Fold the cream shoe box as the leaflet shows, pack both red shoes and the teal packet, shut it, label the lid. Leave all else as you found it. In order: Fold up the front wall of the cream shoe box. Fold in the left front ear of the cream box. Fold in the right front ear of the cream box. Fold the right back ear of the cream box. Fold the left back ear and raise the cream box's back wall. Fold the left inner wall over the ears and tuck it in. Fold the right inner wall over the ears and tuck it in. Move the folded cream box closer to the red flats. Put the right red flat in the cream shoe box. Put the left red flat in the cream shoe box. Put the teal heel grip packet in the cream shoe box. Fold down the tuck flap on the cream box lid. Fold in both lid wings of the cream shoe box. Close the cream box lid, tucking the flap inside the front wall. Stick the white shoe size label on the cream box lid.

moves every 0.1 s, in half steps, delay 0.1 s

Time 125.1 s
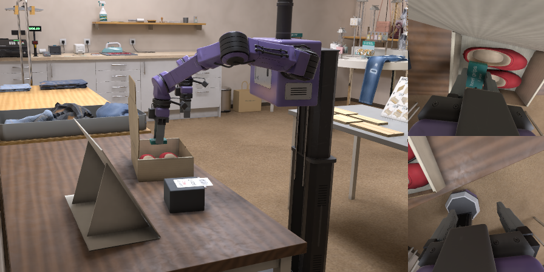C514 R478608777498600503478497598094e514545851 L456616688491600497476501597039e522527644

L464538555
L483520524
L494504505
hold
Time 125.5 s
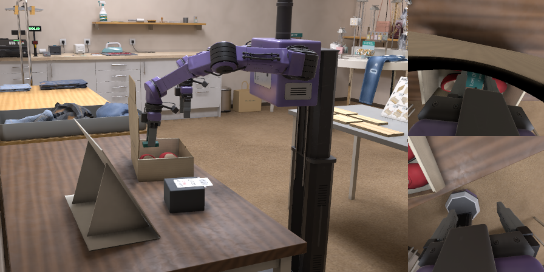C514 R478608777499600503478497598094e514546851 L448623701491600497476501597039e516535657

hold
L498530501
L497560499501502502500
L499570498
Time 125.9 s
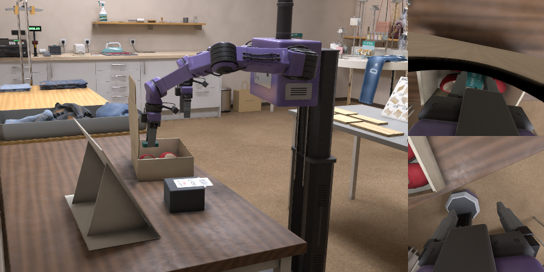C514 R478608777498600503478497598094e514545851 L448624701490599497476500597039e516535658

L499552498
L500528500
L501514502500500500515
hold
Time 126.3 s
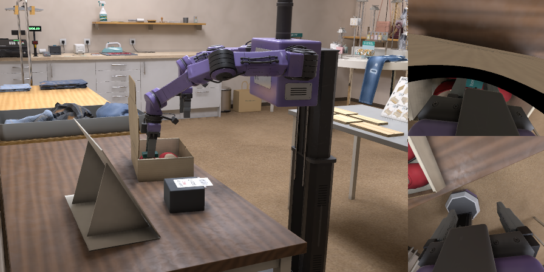C514 R478608777499600503478497598094e514546851 L448634701489599498477500597039e515541660

hold
hold
hold
L499490498
L500474500
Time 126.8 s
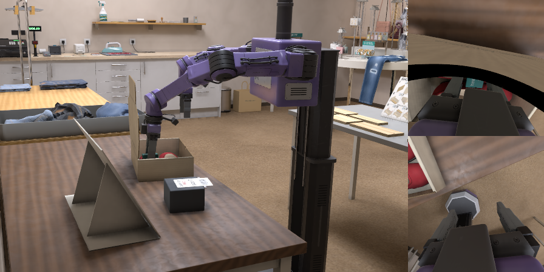C514 R478608777499600503478497598094e514546851 L448634701490599498477500597054e515541660

L500442500e504466485
L500412500498504501506e506454480
L502388499489516505500
L505372497478530509500
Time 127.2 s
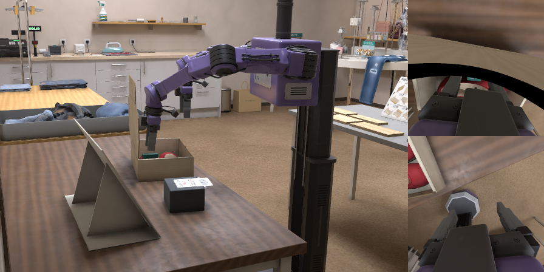C514 R478608777499600503478497598094e514545851 L447626701489599498477500597061e516536658

L517350498467546514500e524394491
L531332496461556516500e537380484
L546320494459562520500e552374475
L557318490457564521500e565376473
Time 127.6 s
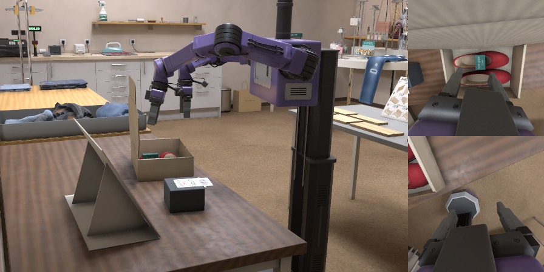C514 R478608777499600503478497598094e514546851 L451598701478596484504517598060e519520656

L563318488455564522500e575386471
L556322487454562520500e578402469
L520328482454562520500e568430470
L474346473454562520500e546462471
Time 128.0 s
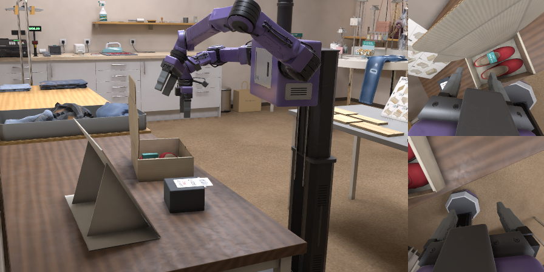C514 R478608777499600503478497598094e514545851 L460567699457586473534544583060e531500650

L408386462454564520500e508504476
L359430457454564520500e478538482
L324466454455564522500e457562490
L318488454455562522500e453572494
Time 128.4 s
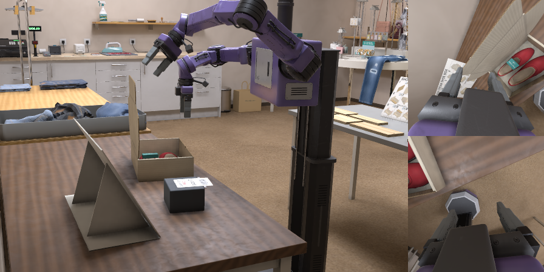C514 R479608777498600503478497598094e514545851 L445548693437572472554567551060e535497646

L351518463461556521500e460568490
L396542472467546518500e472560487
L446540484479530512500
L477524493
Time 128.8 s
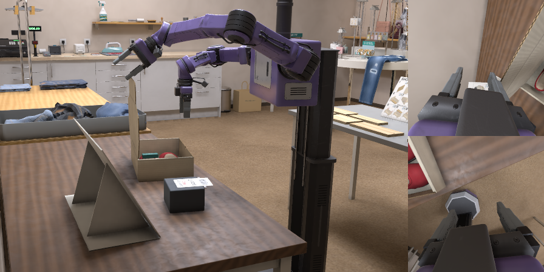C514 R478608777499600503478497598094e514545851 L421551687422559480557580518060e528508645

L493508499
hold
hold
L515498499500498500500
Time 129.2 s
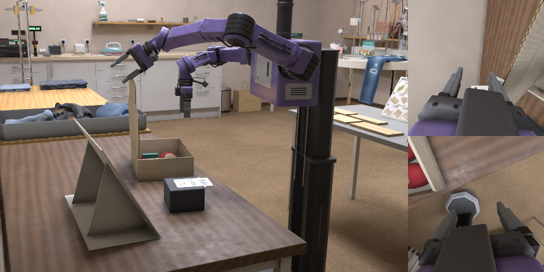C514 R478608777498600503478497598094e514545851 L420553687420557481556582513060e527511644

L533496500
L554496505499498503500
L565498511e524480477
L576508519499498503500e524482477
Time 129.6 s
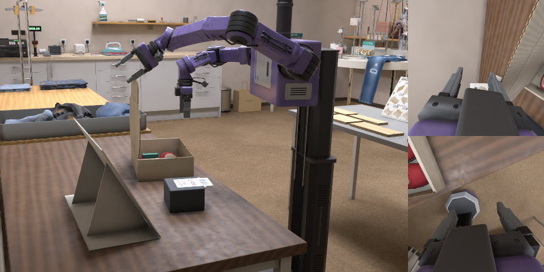C514 R478608777499600503478497598094e514545851 L424553687420557481555582514060e529509642

L581518521e523486478
L587536525e520488482
L589554524e515494484
L582574523503500492500
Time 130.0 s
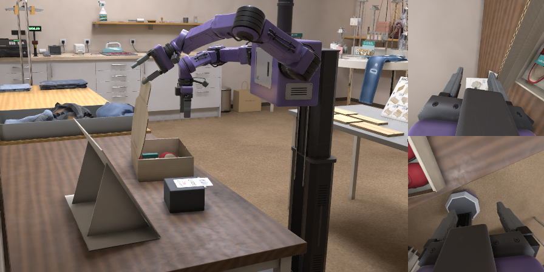C514 R479608777498600503478497598094e514545851 L440555691419555479553584513059e534506638

L569592518505500482500
L542604513509500469500
L519610507510500462507e480532501
L505616502514500451500e472544502
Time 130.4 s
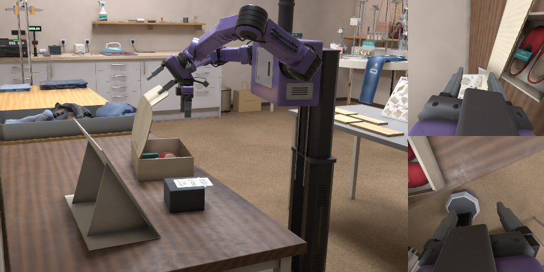C514 R479608777498600503478497598094e514545851 L452567694425564481562577515059e535505636

L496612500514500447494e467552505
L491594500515500444500e466550512
L488578497515498444484e466550516
L480560496514500451500
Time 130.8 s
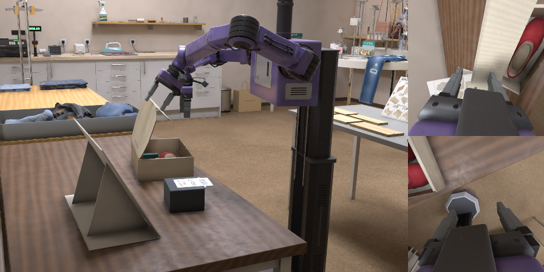C514 R478608777498600503478497598094e514545851 L452583694445583486580556520059e530513637

L475548494511500459480
L472532493508500474500
L472538493504500485485
hold
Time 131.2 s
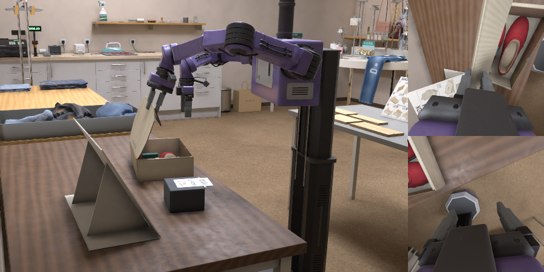C514 R480607777498600503478497598094e514545851 L450587693467594492591534523015e526518640

R486502498499498498460 L480534494
R468490493498482501460 L483510497503498492500
R450474489497466504476 L488480497503498488534
R430460483496446506500 L482446495503498488500
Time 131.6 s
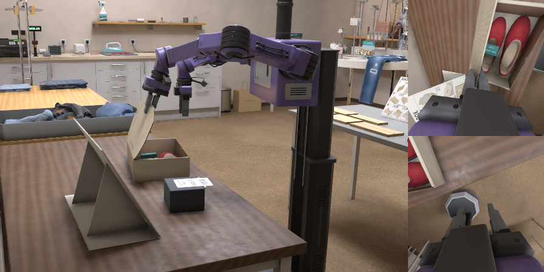C514 R477607777498600502476498597054e514545851 L447591693470595493592531523011e525520642

R414452479496436506500 L472420489503500492522e495486518
R403448478495428507500 L481410469505500493500
R401448479495428507500e466502465 L497420444506502495500
R400446477495426507500e464504462 L509440404511502495500
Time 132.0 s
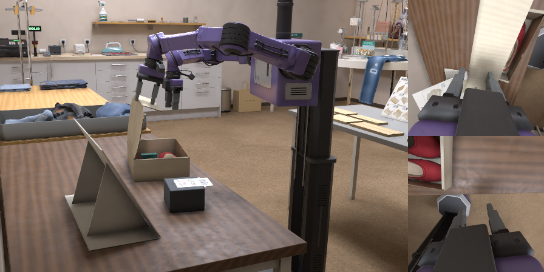C514 R461599774495600498440499580050e509544847 L444578690477597495594524524050e524518644

R404446475495426509500e461502456 L516458377513502494500
R404446475495426509500e459500451 L517480354513500494500
R401448474495426509500e458500445 L516496348512502492500
R398456473495426509500e456502437 L515516351512502492500
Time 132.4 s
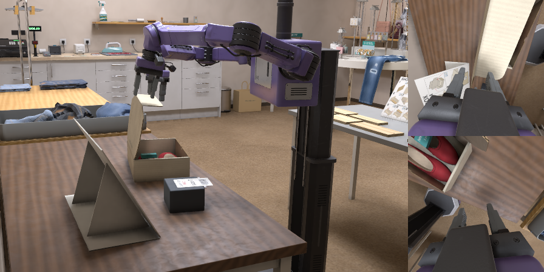C514 R445590770493599492411498546050e502544840 L446571669480598502595519524050e531517633

R398468469494426510500e457508430 L515536360512502492500
R408498460493428508500e457518421 L515572384513502494500
R423528451493428508500 L516602413513502494500
R443550452495436507500 L515612444511500495500
